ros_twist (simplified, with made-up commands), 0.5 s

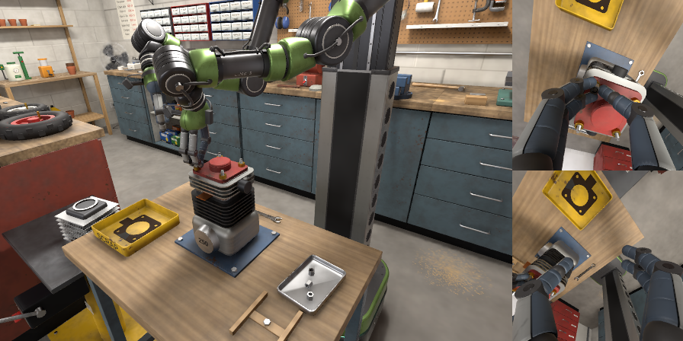R 535 -335 310, 0 0 -100, -59 -81 0, 70, tips 0 -45 145, 12 43 147, -12 43 146. L 582 -142 254, 3 -10 -99, -96 -26 0, 0, tips 0 9 145, 12 -10 147, -12 -6 146. Base. Camera 1027 395 549, -71 -56 -44, -61 79 -4

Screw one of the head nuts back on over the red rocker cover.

right_twist: {linear: {x: 0.000, y: 0.000, z: 0.000}, angular: {x: 0.00, y: 0.00, z: 0.00}}
right_gripper: {position: 0.070}
right_thumb: {thumb_x: 0.000, thumb_y: 0.000, thumb_z: 0.000}
right_index: {index_x: 0.000, index_y: 0.000, index_z: 0.000}
right_middle: {middle_x: 0.000, middle_y: 0.000, middle_z: 0.000}
left_twist: {linear: {x: 0.002, y: -0.003, z: -0.001}, angular: {x: 0.03, y: 0.01, z: 0.66}}
left_gripper: {position: 0.009}
left_thumb: {thumb_x: 0.000, thumb_y: 0.032, thumb_z: 0.011}
left_index: {index_x: 0.000, index_y: -0.028, index_z: 0.008}
left_middle: {middle_x: 0.000, middle_y: -0.019, middle_z: 0.004}
cmd_vel: {linear: {x: 0.000, y: 0.000}, angular: {z: 0.000}}
